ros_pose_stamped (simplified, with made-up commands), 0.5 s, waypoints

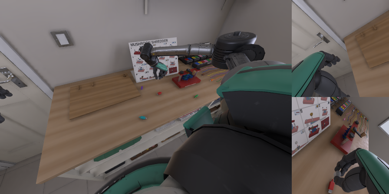R 464 -456 126, 1 1 -100, -19 -98 -1, 6, tips 15 36 124, 24 59 126, 6 55 125, -10 43 56, -22 42 50. L 486 189 280, 0 0 -100, -100 0 0, 96, tips 15 12 123, 21 -106 124, 4 -106 125, -13 -107 122, -28 -104 102. Base. Head -37 46. Camera 79 -49 526, 53 -42 -74, -60 -80 2
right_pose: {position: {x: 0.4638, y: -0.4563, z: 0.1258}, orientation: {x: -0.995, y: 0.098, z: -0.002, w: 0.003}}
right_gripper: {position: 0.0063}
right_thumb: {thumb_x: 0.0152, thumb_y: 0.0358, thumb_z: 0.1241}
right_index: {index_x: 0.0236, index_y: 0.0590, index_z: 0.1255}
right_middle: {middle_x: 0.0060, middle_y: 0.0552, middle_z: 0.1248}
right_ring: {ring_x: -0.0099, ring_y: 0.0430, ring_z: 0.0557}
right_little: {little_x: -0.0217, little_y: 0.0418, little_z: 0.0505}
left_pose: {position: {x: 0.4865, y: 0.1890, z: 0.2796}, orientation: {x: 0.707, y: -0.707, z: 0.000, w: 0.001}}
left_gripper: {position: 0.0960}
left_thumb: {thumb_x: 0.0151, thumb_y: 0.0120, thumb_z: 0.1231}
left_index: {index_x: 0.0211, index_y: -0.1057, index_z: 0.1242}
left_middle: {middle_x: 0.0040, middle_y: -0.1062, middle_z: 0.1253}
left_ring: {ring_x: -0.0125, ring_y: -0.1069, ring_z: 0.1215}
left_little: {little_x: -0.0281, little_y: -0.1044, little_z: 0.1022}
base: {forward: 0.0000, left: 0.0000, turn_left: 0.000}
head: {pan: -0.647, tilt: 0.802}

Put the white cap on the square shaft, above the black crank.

right_pose: {position: {x: 0.4195, y: -0.6423, z: 0.1720}, orientation: {x: -0.985, y: 0.171, z: -0.001, w: 0.005}}
right_gripper: {position: 0.0000}
right_thumb: {thumb_x: 0.0169, thumb_y: 0.0499, thumb_z: 0.1192}
right_index: {index_x: 0.0226, index_y: 0.0492, index_z: 0.1218}
right_middle: {middle_x: 0.0054, middle_y: 0.0498, middle_z: 0.1218}
right_ring: {ring_x: -0.0100, ring_y: 0.0433, ring_z: 0.0555}
right_little: {little_x: -0.0213, little_y: 0.0418, little_z: 0.0504}
left_pose: {position: {x: 0.4863, y: 0.1890, z: 0.2797}, orientation: {x: 0.707, y: -0.707, z: 0.000, w: 0.000}}
head: {pan: -0.649, tilt: 0.800}
